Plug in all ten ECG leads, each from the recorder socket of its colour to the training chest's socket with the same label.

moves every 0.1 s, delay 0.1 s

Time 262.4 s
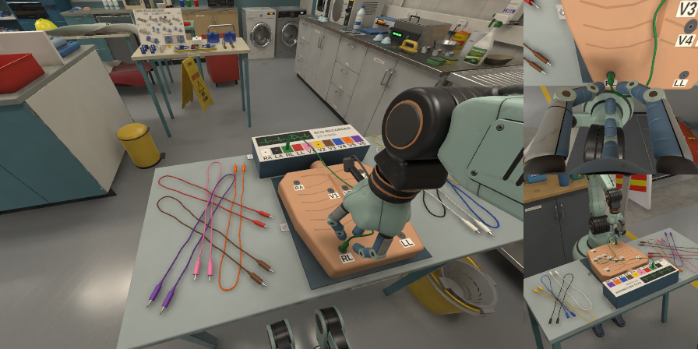C546 R547588295500600500595500470021t500482647i516509646m484509646e554511210 E487546

R500465500
R500474500
R500482501
R500489501
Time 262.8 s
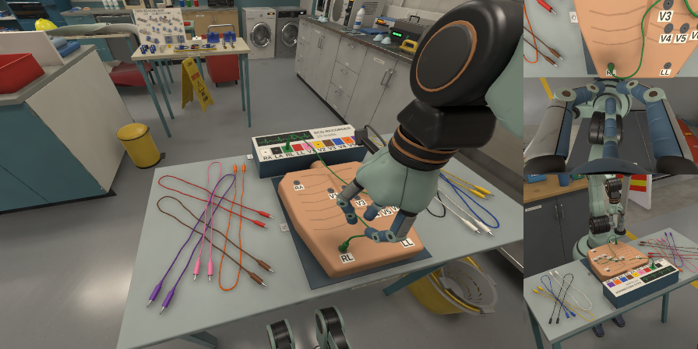C546 R547574295500600500595500470021t500482647i516509646m484509646e554512209 E487546

hold
hold
hold
hold
hold
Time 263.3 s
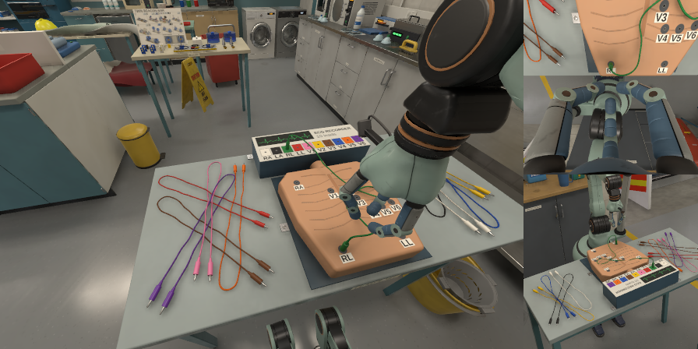C546 R547571295500600500595500470021t500482647i516509646m484509646e554511209 E487546

R500501500
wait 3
R499500500
R497500500 B500498500
R494500499 B500495501
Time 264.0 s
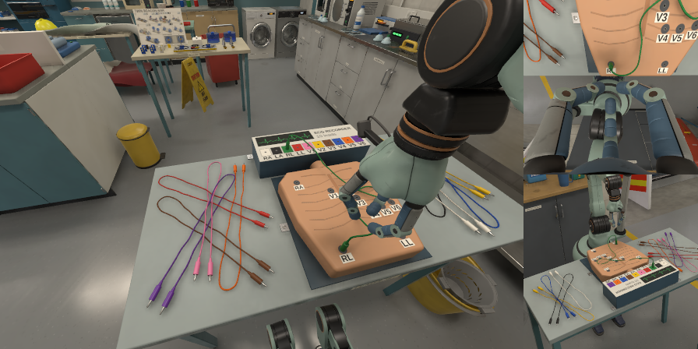C546 R547571295500600500595500470021t500482647i516509646m484509646e554511209 E487546

R493500499 B499492501
R491500499 B498489501
R488500499 B498487501
R487500499 B498486501
